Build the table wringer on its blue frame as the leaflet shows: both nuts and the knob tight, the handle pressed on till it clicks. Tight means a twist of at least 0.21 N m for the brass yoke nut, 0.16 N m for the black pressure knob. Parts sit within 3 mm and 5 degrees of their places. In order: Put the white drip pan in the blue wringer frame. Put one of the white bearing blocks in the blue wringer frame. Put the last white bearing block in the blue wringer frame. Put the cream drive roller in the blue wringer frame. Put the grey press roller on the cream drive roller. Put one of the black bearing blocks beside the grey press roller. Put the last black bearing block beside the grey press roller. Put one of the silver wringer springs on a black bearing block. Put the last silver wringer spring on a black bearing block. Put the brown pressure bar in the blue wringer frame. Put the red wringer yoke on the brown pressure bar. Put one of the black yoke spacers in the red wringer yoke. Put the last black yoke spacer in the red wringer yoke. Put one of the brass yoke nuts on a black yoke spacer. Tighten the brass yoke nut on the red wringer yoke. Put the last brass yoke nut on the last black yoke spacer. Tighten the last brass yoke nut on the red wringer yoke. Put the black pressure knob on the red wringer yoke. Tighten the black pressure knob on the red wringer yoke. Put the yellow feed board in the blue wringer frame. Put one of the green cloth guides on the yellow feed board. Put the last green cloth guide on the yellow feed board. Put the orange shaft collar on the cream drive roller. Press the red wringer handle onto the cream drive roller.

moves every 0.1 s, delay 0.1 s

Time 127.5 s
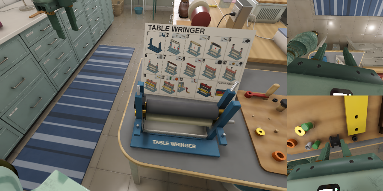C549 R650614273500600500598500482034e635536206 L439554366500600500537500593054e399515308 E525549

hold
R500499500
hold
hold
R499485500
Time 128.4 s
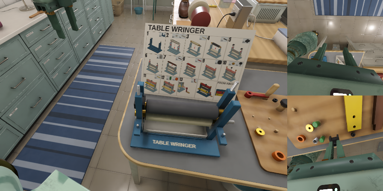C549 R646598275501600500598500482011e634530204 L439554366500600500537500593054e399515309 E525549

R462469514e497482510
R458473515
R457475516500499501500
R457476516
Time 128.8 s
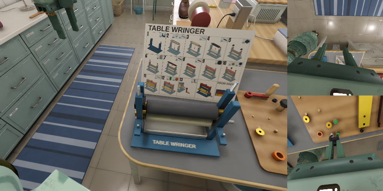C549 R628586282501600500599499483011e633524210 L439554367500600500537500593054e399515309 E525549

R457476516
R457475516500499500500
R458475516
R458476516500499501500
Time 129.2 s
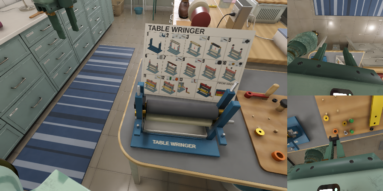C549 R609575289501600500599499484011e630518220 L439554367500600500537500593054e399515309 E525549

R458476516
R457475516500499500500
R457475516500499500500
R457476516500499501500
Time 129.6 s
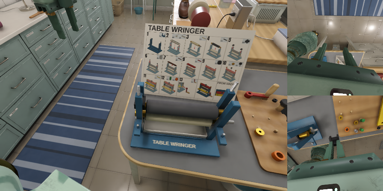C549 R590565296501600500599499486011e623511232 L439554367500600500537500593054e399515309 E525549

R458476516e477482526
R458476516501499500500
R458478515501499500500
R462488514
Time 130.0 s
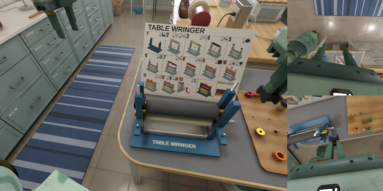C549 R571554303501600500599499487011e612503244 L439554366500600500537500593054e399515308 E525549

R468502512500499501500
R482514506
R495519501
R500512499
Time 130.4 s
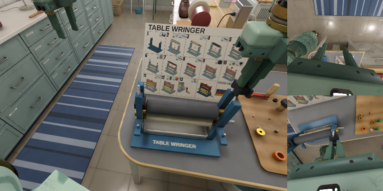C549 R562558306500600500599500488011e607505250 L439554366500600500537500593054e399515308 E525549

hold
R500500499
hold
hold
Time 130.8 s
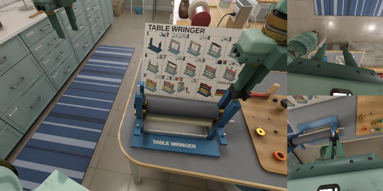C549 R562559306500600500599500488011e608506250 L439554366500600500537500593054e399515308 E525549

hold
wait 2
R500500500
R500501501
R501502502
